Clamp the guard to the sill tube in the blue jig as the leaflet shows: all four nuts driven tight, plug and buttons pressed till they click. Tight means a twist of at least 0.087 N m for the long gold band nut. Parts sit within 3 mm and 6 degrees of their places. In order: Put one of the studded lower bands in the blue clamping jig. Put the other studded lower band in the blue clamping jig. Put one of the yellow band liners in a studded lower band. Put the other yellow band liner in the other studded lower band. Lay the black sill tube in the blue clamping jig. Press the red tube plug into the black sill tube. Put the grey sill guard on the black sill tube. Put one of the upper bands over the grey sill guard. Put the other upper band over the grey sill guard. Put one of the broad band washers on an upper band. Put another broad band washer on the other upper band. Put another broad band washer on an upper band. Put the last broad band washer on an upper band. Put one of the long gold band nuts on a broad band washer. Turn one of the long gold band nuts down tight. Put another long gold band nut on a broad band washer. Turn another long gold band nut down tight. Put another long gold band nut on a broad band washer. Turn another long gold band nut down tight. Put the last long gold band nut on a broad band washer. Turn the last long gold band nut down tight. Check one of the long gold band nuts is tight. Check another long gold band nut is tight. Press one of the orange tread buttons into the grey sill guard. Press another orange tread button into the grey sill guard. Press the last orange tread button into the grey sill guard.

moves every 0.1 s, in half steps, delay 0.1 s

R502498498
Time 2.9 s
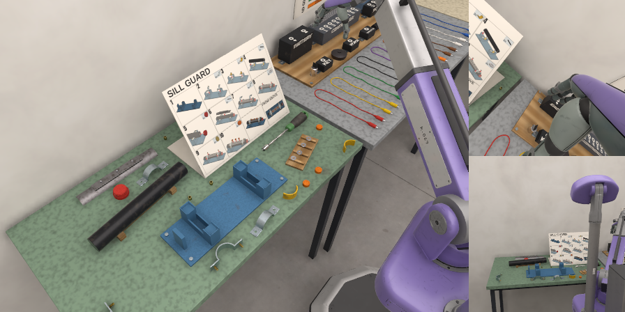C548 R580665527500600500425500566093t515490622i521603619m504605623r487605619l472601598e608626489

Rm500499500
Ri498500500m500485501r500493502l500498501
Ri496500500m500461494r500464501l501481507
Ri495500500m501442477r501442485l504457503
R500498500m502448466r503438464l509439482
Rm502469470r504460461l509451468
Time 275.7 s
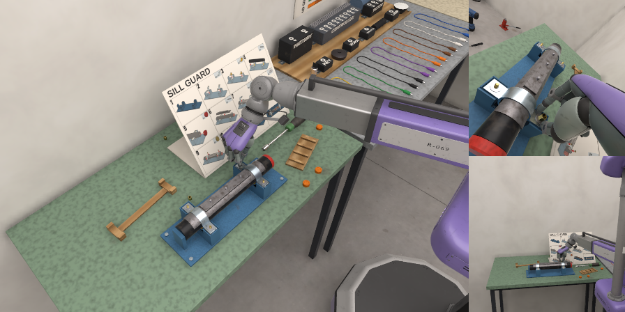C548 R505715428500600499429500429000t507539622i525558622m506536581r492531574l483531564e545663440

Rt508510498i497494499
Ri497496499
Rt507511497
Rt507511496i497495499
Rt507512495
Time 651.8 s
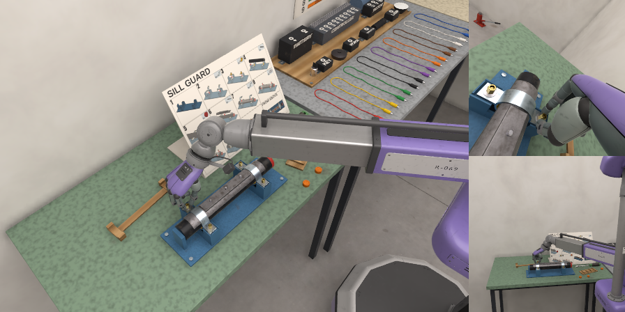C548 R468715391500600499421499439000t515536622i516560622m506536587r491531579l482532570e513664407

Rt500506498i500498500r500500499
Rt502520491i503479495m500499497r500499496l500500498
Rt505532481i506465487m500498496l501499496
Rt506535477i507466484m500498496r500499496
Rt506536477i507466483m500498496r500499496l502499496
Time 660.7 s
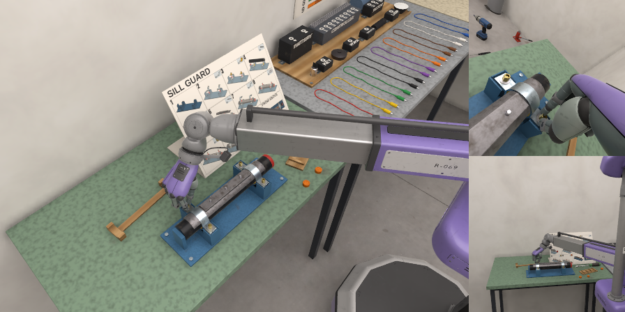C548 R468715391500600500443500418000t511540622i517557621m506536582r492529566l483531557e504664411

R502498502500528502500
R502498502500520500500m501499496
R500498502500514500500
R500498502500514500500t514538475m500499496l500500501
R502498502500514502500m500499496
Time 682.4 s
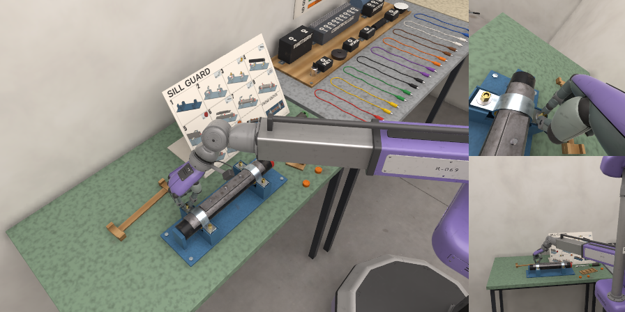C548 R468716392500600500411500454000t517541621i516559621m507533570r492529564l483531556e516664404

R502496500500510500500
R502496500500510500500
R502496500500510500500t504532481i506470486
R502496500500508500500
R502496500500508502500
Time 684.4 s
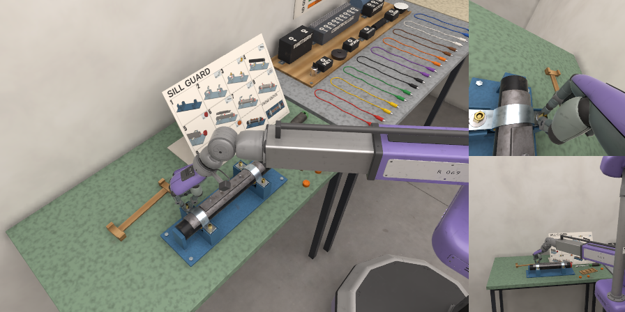C548 R468716391500600500402500480000t514541621i516559621m507533570r492529564l483531556e520664397

R500496500500506500500
R500496500500510500500
R500496500500512500500
R502496502500510502500
hold
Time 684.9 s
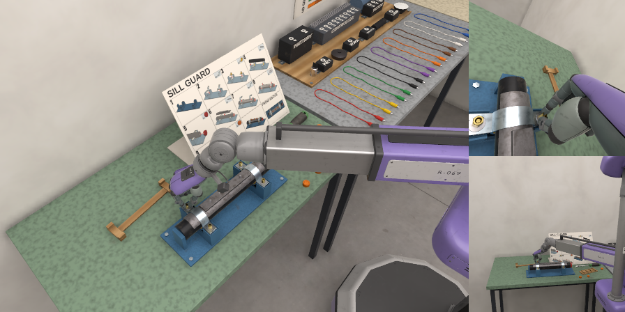C548 R468716391500600500401500486000t514541621i516559621m507533570r492529564l483531556e520664396

R500496500500504500500
R500496500t508532480
hold
hold
Rt503518492i502484495r500500499
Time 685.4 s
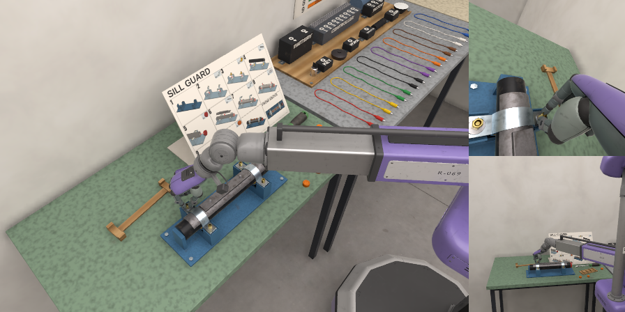C548 R468716391500600500401500488000t515541621i516559621m507533570r492529564l483531556e520664395

Rt499500500i500501500r500500499
Rt499500500r499500500
Rt499500500r499500500
Rt500500499i500501500r500500499
Rr500500499
R502496502
Rt500502499
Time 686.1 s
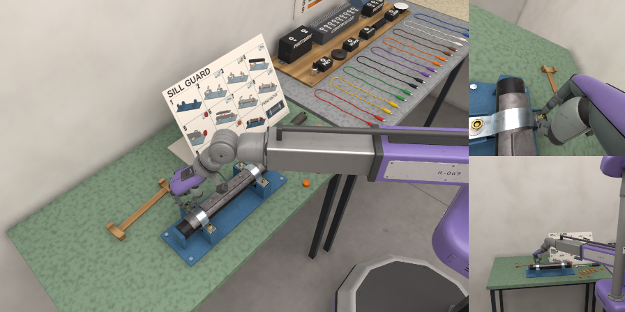C548 R468715391500600500401500488000t515537621i516561622m507533570r492529564l483531556e520664395

hold
Rt500502499
Rt500498500i499508501m500503517r499503514l499501513
R502498500500492500500t500498501i499505501l499501514
R502498500500476500500t500498501l499502512
R502498500500464500500t500498501
R502496502500458502500i500498500
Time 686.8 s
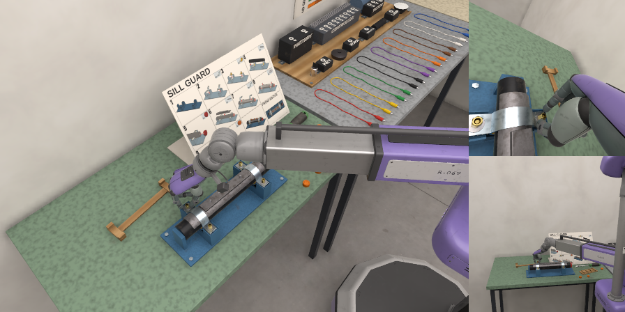C548 R468715391500600500402500482001t515536622i515567623m507535586r492531578l482532569e520664397

R502496502500458502500
R502498502500458500500t500496500
R502498500500458500500
R502498502498458500500
R502496502498460500500
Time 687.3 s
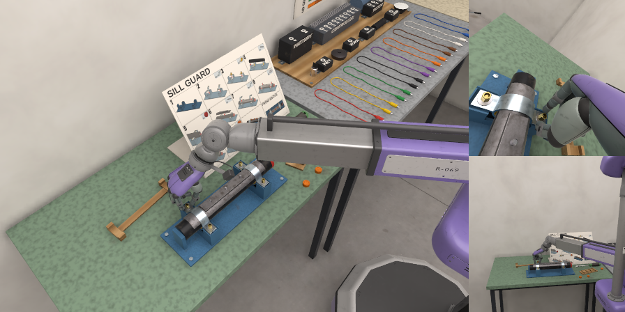C548 R468715391500600501414500449003t515532622i515565623m507536587r491532579l482532570e515664404

R502498500498458500500
R502498500500458500500
R502498500500458500500
R500496502500460500500
R502496500500460498500
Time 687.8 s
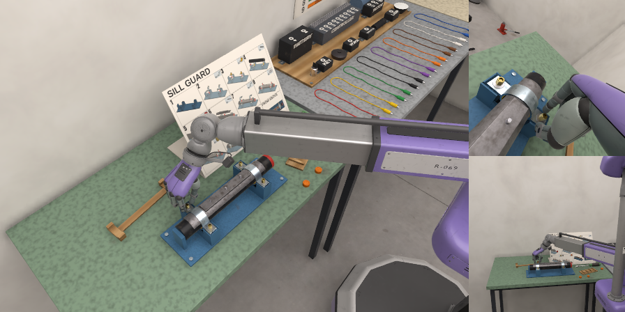C548 R468716391499600500437500423004t514531622i515565623m507536587r491532579l482532570e508664410

R502498502500458498500
R502498500500458500500
R502498500500466500500
R502496500
hold
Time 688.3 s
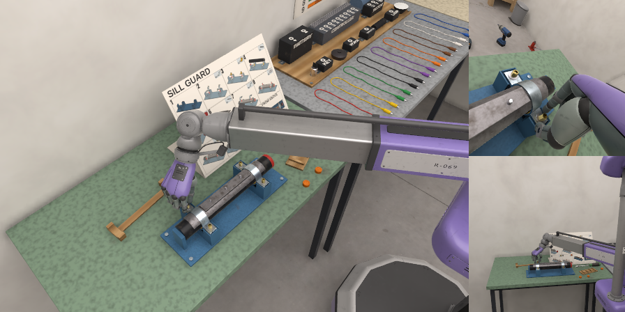C548 R468716391499600500465500406004t514531622i515565623m507536587r491532579l482532570e499664413

hold
hold
Rt501504500i501497500
Rt501506500i501495499
hold
Rt500504500i500497499
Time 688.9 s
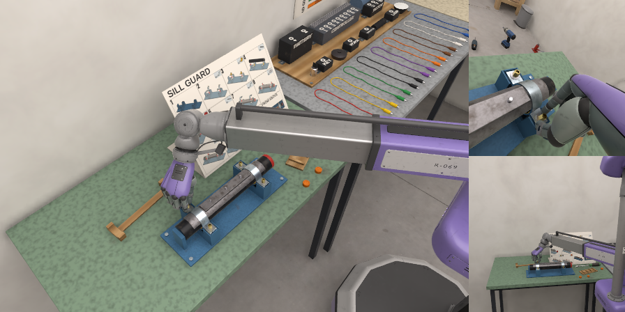C548 R468715391500600500468500405000t515535622i516561622m507536587r491532579l482532570e498664413

Rt499504500i499503501
Rt500504500i499506501
Rt500501499i499507501
Rt502514493i502490497m500499497r500499497l501500499
Rt504528485i505473491m500498496r500499496l501499496
Rt506535478i507464484m500498496l502499496
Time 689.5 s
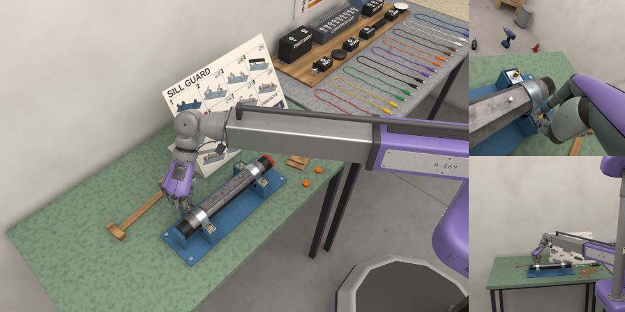C548 R468715391500600500467500405000t515538622i516564622m507536587r491532578l482532570e498664413

Ri504469485m500498496r500499496l502499496
Rm500498496r500499496l501499496
Ri504471486m500498496r500499496l501499496
Rm500498496r500499496l501499496
Rm500498496r500499496l501500496
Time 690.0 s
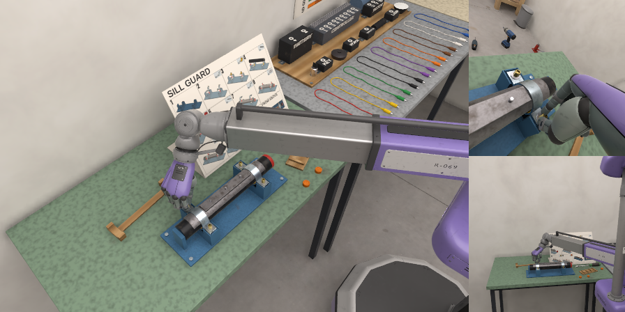C548 R468716391500600500468500405000t514540621i517559621m506535584r492530572l483531563e498664413

hold
Rm500498496r500499496l500500498
Rm501499496r500499496l500500498
R502496500500502500500
R502496500500506500500t508533478m501499496r500500496l500501499
R500496500500508500500
R500496500500510502500t508533479m500499496r500500497
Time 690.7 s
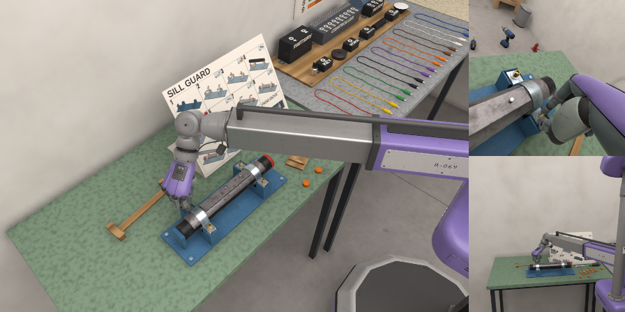C548 R468716391500600500465500406000t514541620i517559621m507535579r492529566l483531557e499664413

R500496500500510502500m500499496r500500497
R502496500500510502500
R502496500500508500500m500499496
R500496500500508500500m500499496
R500496498500510500500
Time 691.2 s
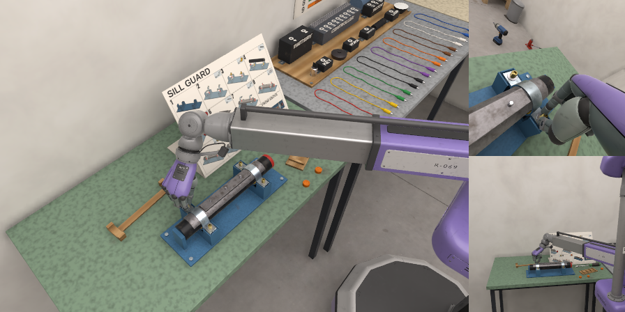C548 R468716391500600500459500409000t514541620i517559621m507533574r492529564l483531557e501664413

R500496498500510502500t509533479m500499496
R500496500500510502500
R500496500500508502500
R500496500500510500500
R500496500500510500500
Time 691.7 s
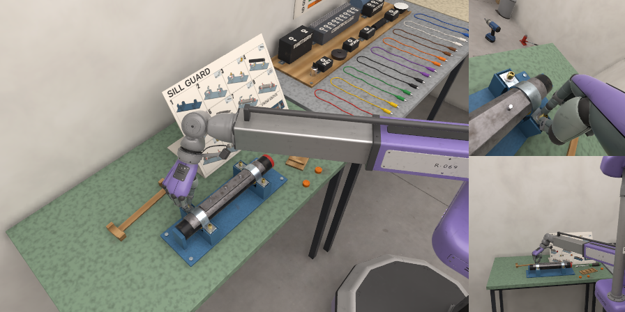C548 R468716391500600500452500412000t513541620i517559621m507532570r492529564l483531557e503664412

R500496500500510500500t511533479
R500496500498508502500
R500496500498508502500
R500496500500508500500
R500496500500508500500
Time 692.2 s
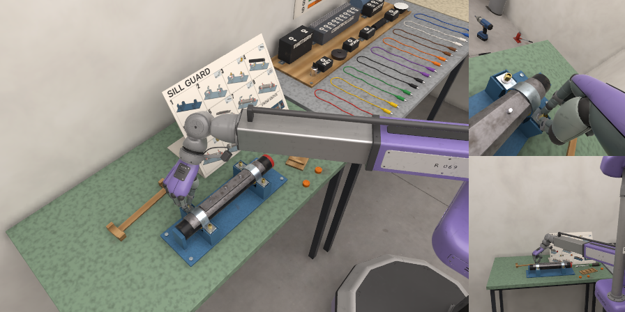C548 R468716391500600500446499416000t513541620i517559621m507532570r492529564l483531557e505664412

R500496500500506500500t512533478i505472487
R500496500
R500496500500504502500
R502498500500500500500
hold
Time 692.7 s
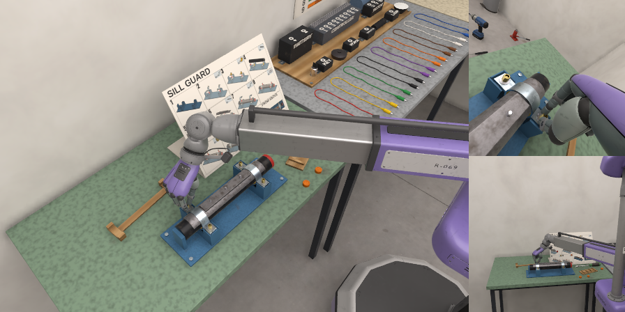C548 R468716391500600500443500418000t513541620i517559621m507532570r492529564l483531557e506664411

hold
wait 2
R500496500500504502500t513534478
R498496500500506502500
hold
hold
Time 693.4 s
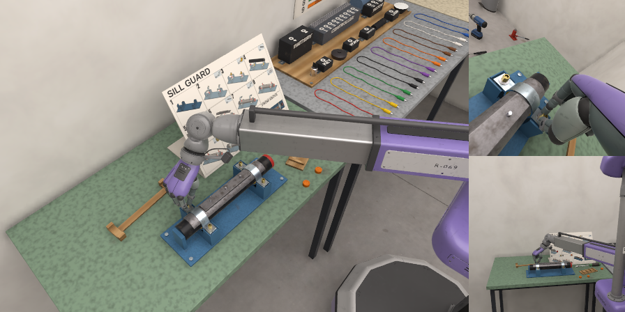C548 R468716391500600500442500418000t514541620i516559621m507532570r492529564l483531557e506664411

hold
R500496500t506519491i502485495r500500499
R500494500t499500500i500499500r500501500l499500500
Rt500499500i500501500r499500500l500500499
R500496500r500500499l501500500
Rt501501499i500501500r500499500l501500500
R502496502t501501499
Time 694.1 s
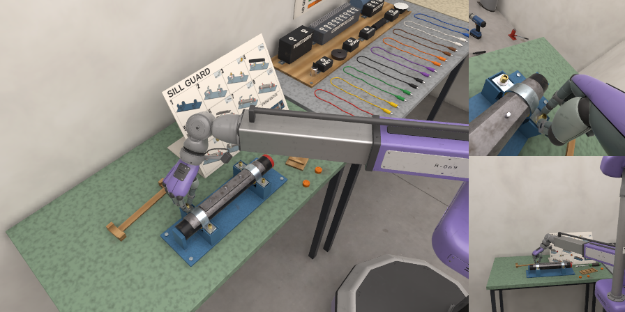C548 R468715391500600500442500418000t514537621i516560622m507532570r492529564l483531556e506664411

hold
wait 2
R502498500500492500500t500502499
R502498500500484500500
R502498500500478500500
R502498500500480500500t501497501i499508501m499504517r499503513l499501514
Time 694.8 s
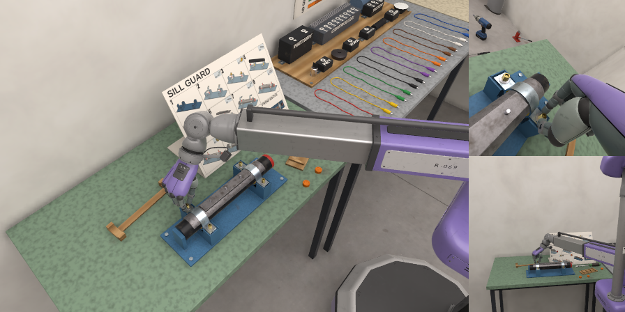C548 R468715391500600500447500415000t514538620i516561622m507532570r492528565l483531556e504664412

R502498500500486500500i499504501l499501515
Rr499503511
Rt500498501
Rt500495501i500499500
Ri500499500
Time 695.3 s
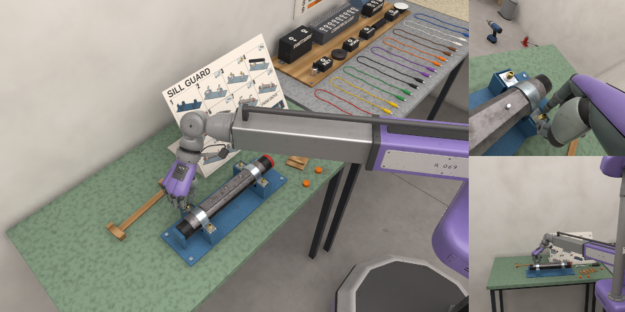C548 R468715391500600500454500411001t515534622i515566623m506536586r491531578l482532570e502664413

Rt500504500i500497500
Ri501495499
Ri501495499
Rt500505500
Ri499503501
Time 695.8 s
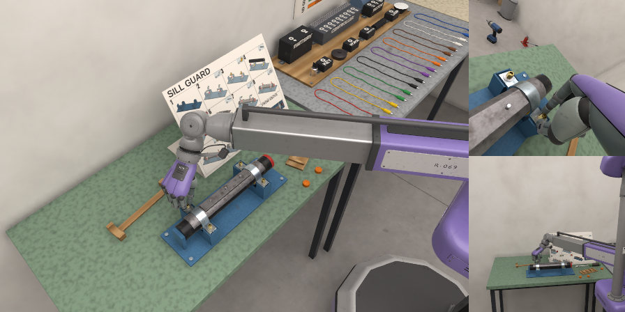C548 R468715391500600500454500411000t515537622i516561622m506536587r491531579l482532571e502664413

Rt501505497i500501500r500500499l501500500
Rt503520490i502485495m500499497r500499496l501500497
Rt505531481i506470488m500498496l502499496
Rt505534479i506468485m500498496r500499496
Rm501498496r500499496l502499496
Rm501498496r500499496l501499496
Rt506533479m501498496r500499496
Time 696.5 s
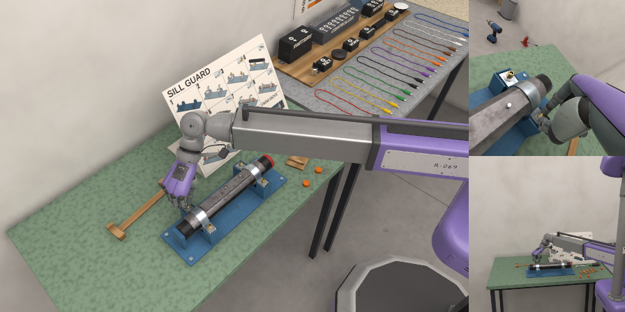C548 R468716392500600500454500411000t515540621i517559621m506535584r491530575l483531566e502664413

Rm500498496r500499496l501500496
Rm500498496r500499496
hold
Rm500499496r500499496l500500498
R502496500500504500500
R502496500500508500500m500499496r500500496l500500498
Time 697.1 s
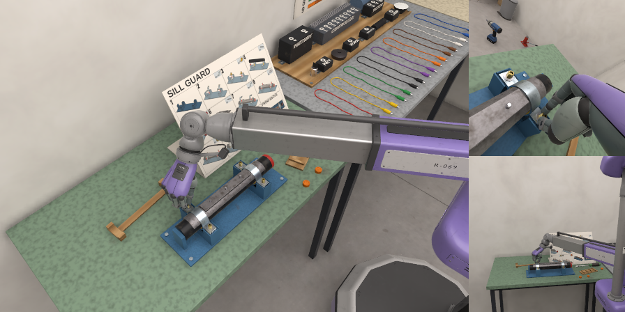C548 R468716392500600500454500411000t515541621i517559621m506534580r492528568l483530559e502664413

R504496499500512500500m500499496r500500496l500501498
R504496499500512500500
R502496500500512500500t507532479m501499496r500500497
R502496500500512500500m501499496r500501498
R502496500500512502500
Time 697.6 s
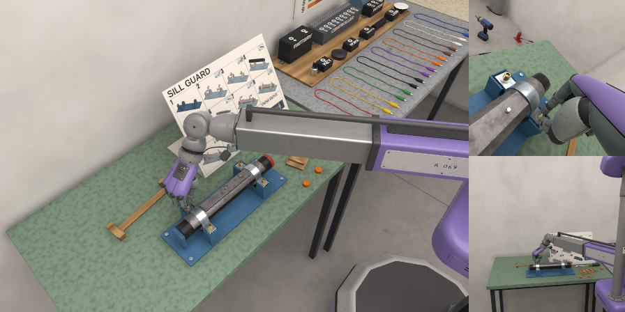C548 R468716392500600500446500416000t514541620i517559621m507533575r492528564l483531556e504664412

R502496500500510502500m500499496l501500501
hold
R502496500502504500500
hold
hold
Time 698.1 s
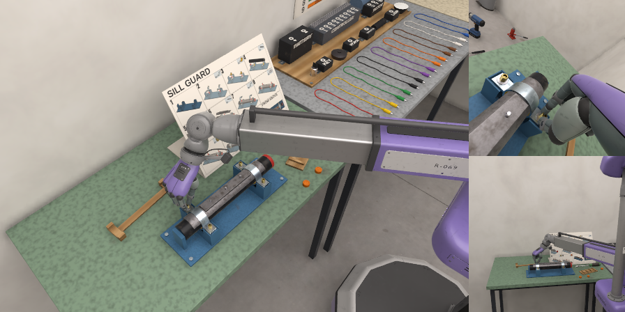C548 R468716392500600500441500419000t513541620i517559621m507532571r492529564l483531556e506664411

Rt509532479m500500499
R502496500500502500500
R502496500498506500500
R502496500498510500500
R502496500500512500500
R502496500500510500500
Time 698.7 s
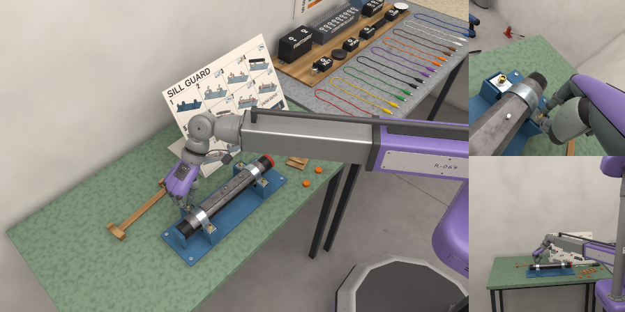C548 R468716392500600499437500422000t513541620i517559621m507532570r492529564l483531556e507664411

R502496500500506502500t510532479
hold
hold
R500494500500506500500
R500494500500510500500t511533479
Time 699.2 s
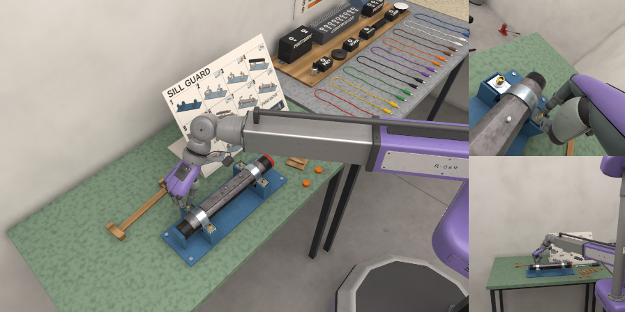C548 R468716391500600500434500424000t513541620i517559621m507532570r492529564l483531556e508664410

R502496500502514500500
R502496500502514500500
hold
hold
Rt513533479i505470486
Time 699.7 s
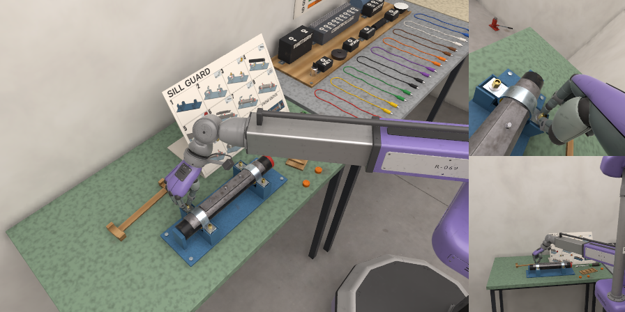C548 R468716391500600500428500431000t513541620i518559621m507532570r492529564l483531556e510664408

hold
hold
R502496500500504500500
R502496500500506500500
hold
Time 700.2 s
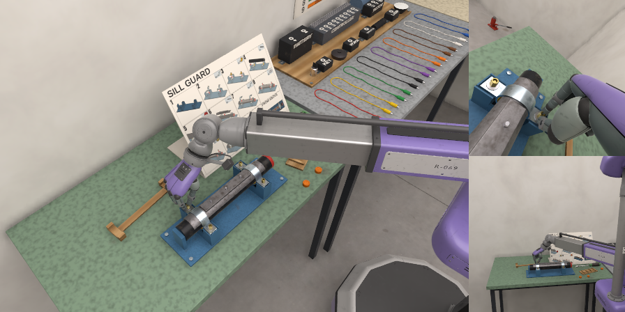C548 R467716392500600501427500432000t517541620i516558621m507532570r492529564l483531556e510664408

hold
Rt507531480i506473487
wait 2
R507494493t503517492i502485495
Rt501500500i500501500r500500499l500500499
Rt501500500r501500500l501500500
